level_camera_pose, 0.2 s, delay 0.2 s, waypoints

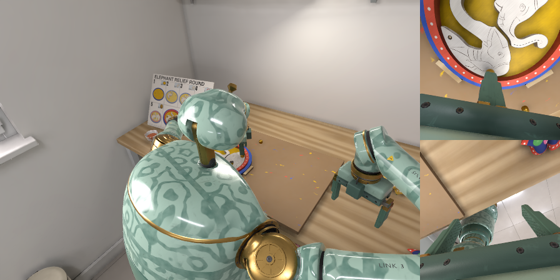R 311 601 461, 0 100 0, 57 0 -82, 110. L 45 734 911, 1 100 1, 6 -1 100, 0. Base. Camera 1597, -8 58 81, 99 13 0
R578650365500600500557500418110 L511683478501600501506499600000 B500500500

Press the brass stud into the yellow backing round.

R578650366 L514676481500600500506500600018
